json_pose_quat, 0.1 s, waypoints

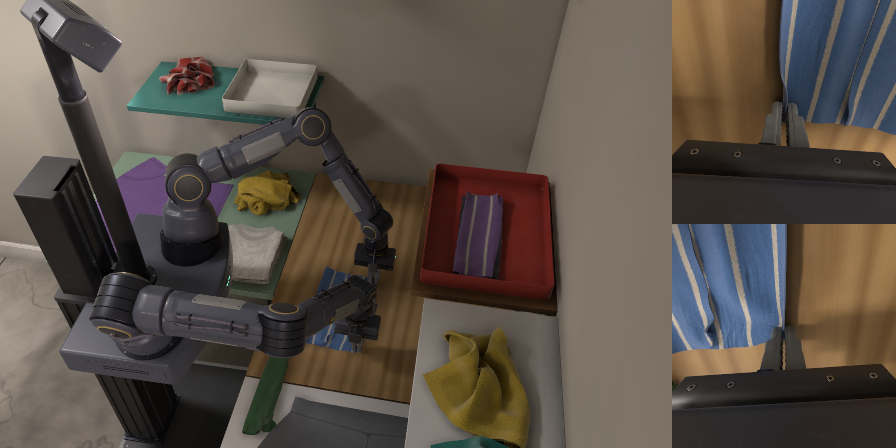R 517 32 764, -2 0 -100, 100 -6 -2, 3. L 533 268 766, -2 0 -100, -100 6 2, 5. Base. Camera 647 -918 2154, -13 70 -70, 99 16 -2
{"right": {"position": [0.517, 0.032, 0.764], "rotation": [0.007, -0.726, -0.687, 0.006], "gripper": 0.003}, "left": {"position": [0.533, 0.268, 0.766], "rotation": [0.006, 0.687, -0.727, -0.005], "gripper": 0.005}, "base": [0.000, 0.000, 0.000]}

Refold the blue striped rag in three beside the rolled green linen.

{"right": {"rotation": [0.004, -0.726, -0.688, 0.008], "gripper": 0.000}, "left": {"position": [0.532, 0.269, 0.764], "rotation": [0.003, 0.687, -0.727, -0.002], "gripper": 0.007}}
